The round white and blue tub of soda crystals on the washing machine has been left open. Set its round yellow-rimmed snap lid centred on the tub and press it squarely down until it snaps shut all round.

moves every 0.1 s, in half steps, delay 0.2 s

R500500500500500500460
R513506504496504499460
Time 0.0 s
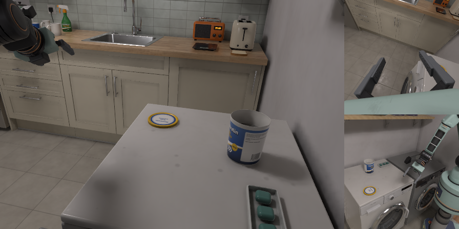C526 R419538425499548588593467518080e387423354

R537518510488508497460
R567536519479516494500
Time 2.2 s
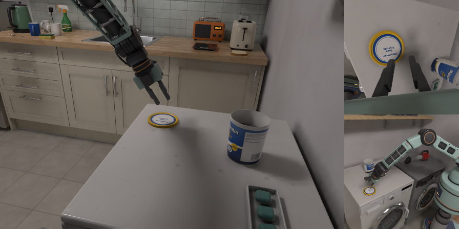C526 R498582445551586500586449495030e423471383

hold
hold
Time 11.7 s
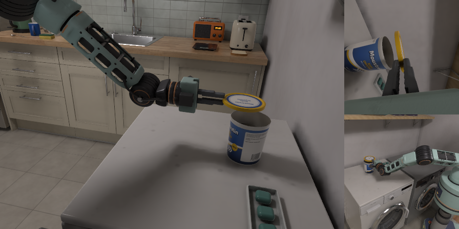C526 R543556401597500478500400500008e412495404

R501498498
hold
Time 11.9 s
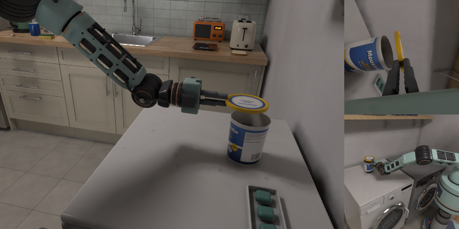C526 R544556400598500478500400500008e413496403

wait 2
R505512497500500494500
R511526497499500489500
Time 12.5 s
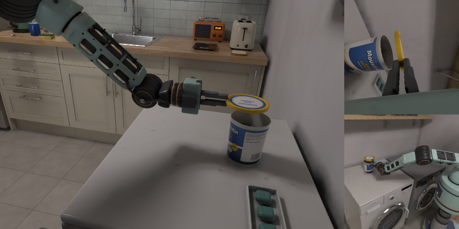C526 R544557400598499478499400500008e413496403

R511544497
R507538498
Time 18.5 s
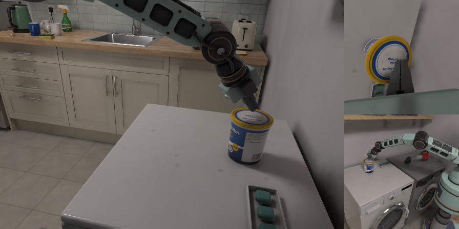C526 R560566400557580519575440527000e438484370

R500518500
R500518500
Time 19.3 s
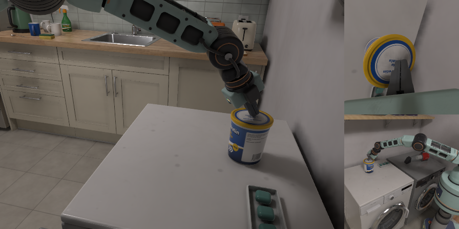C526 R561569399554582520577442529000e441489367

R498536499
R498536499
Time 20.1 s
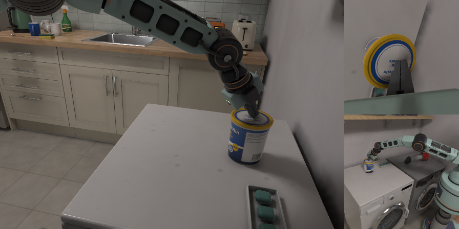C526 R561570399554582520576442529000e442490367

R489404495
R483406493
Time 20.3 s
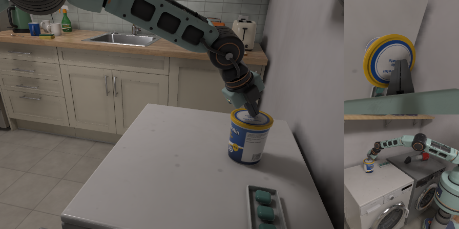C526 R561569399553583520577444529000e441489367

R485436494
hold
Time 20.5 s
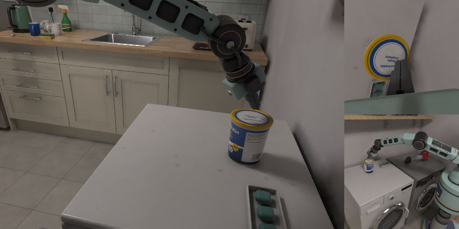C526 R560562399553582520577443529000e440484367

hold
hold
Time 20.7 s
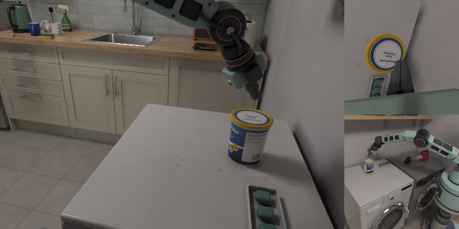C526 R559556398553582520577443529000e438479367

R500496500
hold
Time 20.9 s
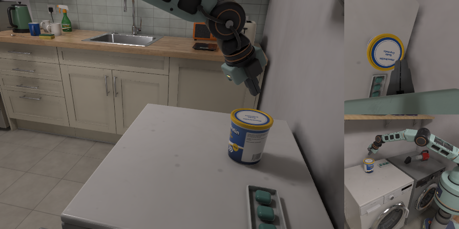C526 R558554398553582520577443529000e438478367

R496494499500500500540
R483484493500500500540
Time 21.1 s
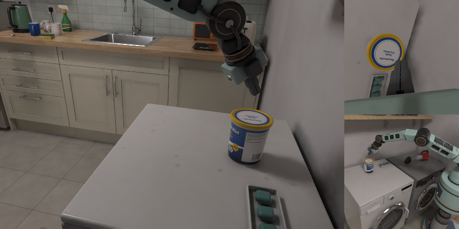C526 R558554398553582520577443529000e437478367

R464468488500500500540
R447450481500500500540
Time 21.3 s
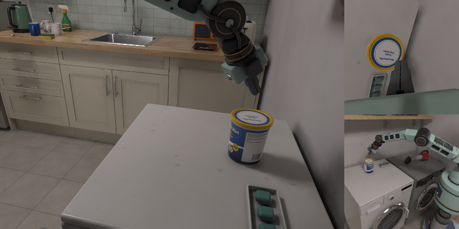C526 R558554398553582520577443529000e437478367

R436440478500500500540
R434440475500500500540
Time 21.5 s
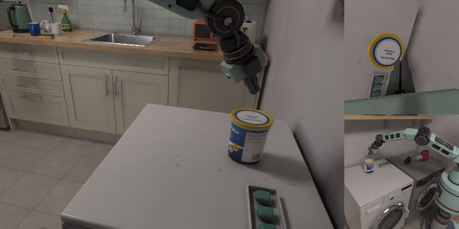C526 R557552398553582520577443529009e436475367

R438444478500500500531
R447452481
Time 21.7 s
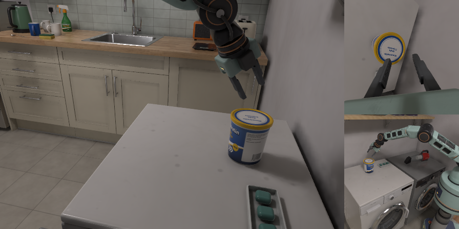C526 R552548396553582520577443529049e432467367

R456462486
R472474488
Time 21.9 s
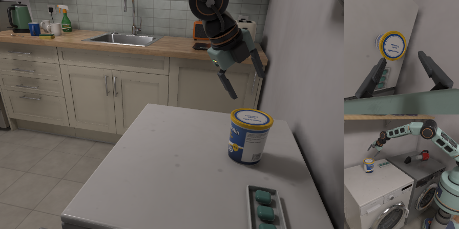C526 R547544394553582520577443529080e428460366

R483486493
hold
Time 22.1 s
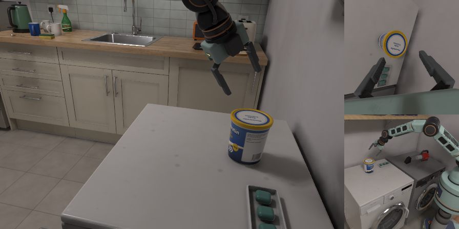C526 R544540393553582520577443529080e425456365

hold
hold
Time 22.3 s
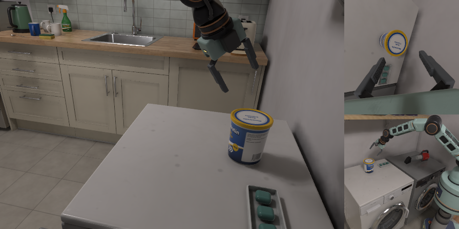C526 R542539392553582520577443529080e424454365

hold
hold
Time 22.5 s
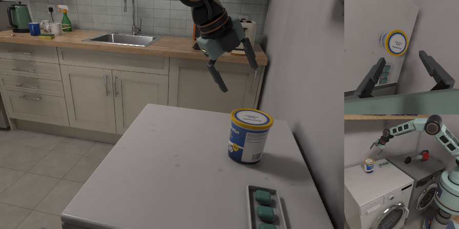C526 R542539392553582520577443529080e423453365

hold
hold
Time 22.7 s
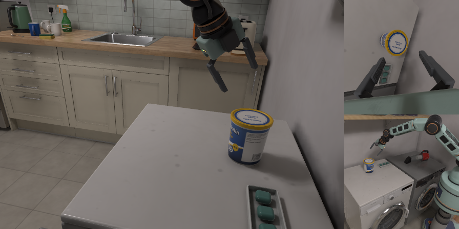C526 R542539392553582520577443529080e423453365

hold
hold
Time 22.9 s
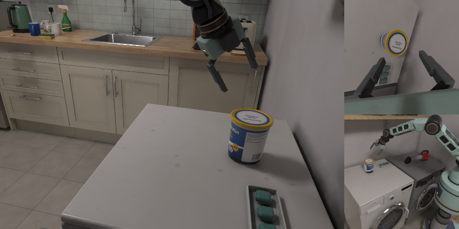C526 R542539392553582520577443529080e423453365

hold
hold
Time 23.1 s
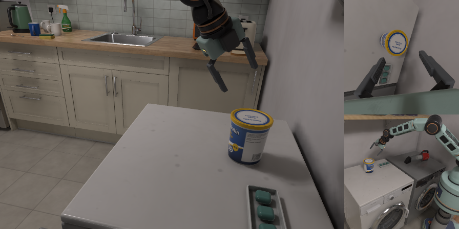C526 R542539392553582520577443529080e423453365

done
